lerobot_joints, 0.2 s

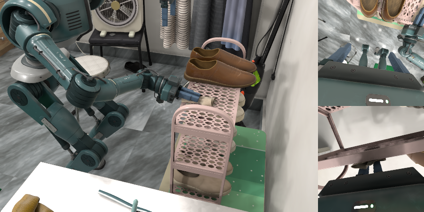R joints 65 28 -100 96 -19 -72 -75, 608 -97 784, 98 -3 -19, 3 100 0, 12. L joints 108 34 -87 98 -73 101 -114, 441 127 986, 0 0 -100, 0 -100 0, 110. Torso joints 270. Camera 744 -1042 1452, -23 77 -60, 96 28 0
{"right_j1.pos": 65.3, "right_j2.pos": 28.1, "right_j3.pos": -99.6, "right_j4.pos": 95.6, "right_j5.pos": -19.0, "right_j6.pos": -72.5, "right_j7.pos": -74.7, "right_grip.pos": 11, "left_j1.pos": 108.2, "left_j2.pos": 34.2, "left_j3.pos": -86.5, "left_j4.pos": 97.9, "left_j5.pos": -72.9, "left_j6.pos": 101.2, "left_j7.pos": -114.2, "left_grip.pos": 100, "t1.pos": 269.6}

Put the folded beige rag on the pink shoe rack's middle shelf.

{"right_j1.pos": 65.0, "right_j2.pos": 27.3, "right_j3.pos": -99.6, "right_j4.pos": 94.9, "right_j5.pos": -18.6, "right_j6.pos": -72.6, "right_j7.pos": -74.9, "right_grip.pos": 6, "left_j1.pos": 108.2, "left_j2.pos": 34.2, "left_j3.pos": -86.6, "left_j4.pos": 97.7, "left_j5.pos": -72.9, "left_j6.pos": 101.3, "left_j7.pos": -114.3, "left_grip.pos": 100, "t1.pos": 269.3}
